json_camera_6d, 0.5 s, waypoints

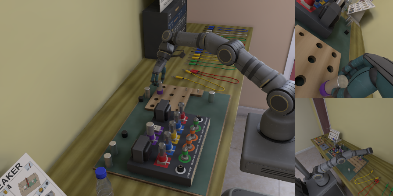R 57 -71 1365, 5 83 55, -65 45 -61, 22, tips 13 21 105, 18 56 106, 3 56 105. Base. Camera 781, -5 -83 -55
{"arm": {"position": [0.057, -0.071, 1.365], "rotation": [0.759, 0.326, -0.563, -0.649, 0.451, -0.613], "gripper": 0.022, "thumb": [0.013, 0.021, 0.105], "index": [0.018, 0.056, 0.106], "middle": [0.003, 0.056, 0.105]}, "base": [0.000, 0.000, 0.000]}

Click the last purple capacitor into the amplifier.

{"arm": {"position": [0.058, -0.075, 1.365], "rotation": [0.530, 0.446, -0.721, -0.846, 0.332, -0.417], "gripper": 0.007, "thumb": [0.013, 0.031, 0.103], "index": [0.017, 0.049, 0.105], "middle": [0.003, 0.054, 0.104]}, "base": [0.000, 0.000, 0.000]}
